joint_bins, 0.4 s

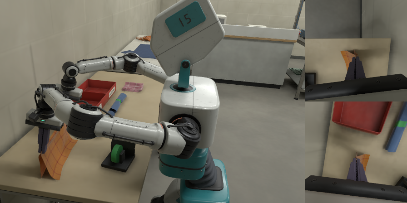R joints 106 15 -107 57 104 -78 -57, 637 -119 136, 19 3 -98, -97 -12 -19, 2. L joints 109 23 -108 73 100 -78 -35, 602 149 136, 20 3 -98, 97 13 20, 2. Torso joints 294. Base. Camera 65 945 770, 11 -90 -42, -99 -15 5

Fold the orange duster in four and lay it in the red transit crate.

137 128 130 128 130 139 103 0 152 136 119 160 122 129 174 0 127 128 128 128
